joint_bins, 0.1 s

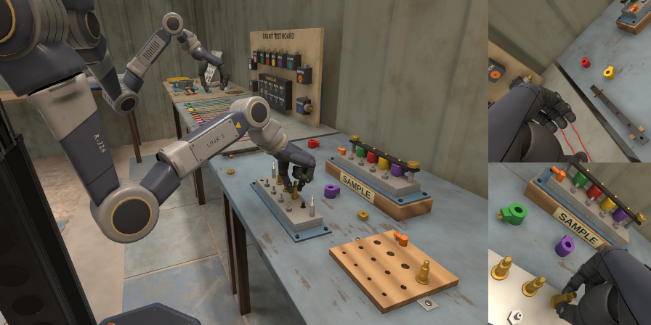R joints 11 17 -32 90 -5 -71 24, 515 -116 62, 0 0 -100, 100 -4 0, 1, tips 15 36 124, 16 58 125, 7 45 62, -10 43 56, -22 42 51. L joints 70 46 -49 109 51 -96 -5, 439 347 251, 0 0 -100, -98 18 0, 39, tips 15 -20 124, 21 -75 125, 4 -74 125, -12 -75 122, -27 -77 109. Torso joints 636. Base. Camera 204 -688 425, 28 87 -41, 94 -33 -5

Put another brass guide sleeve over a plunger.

128 128 128 127 128 129 128 1 128 128 128 128 128 128 128 128 128 128 128 128 128 128 128 128 128 128 128 128 128 128 105 128 128 128 128 128 128 128 128 128 128 128 128 128 128 128 128 128 128 128
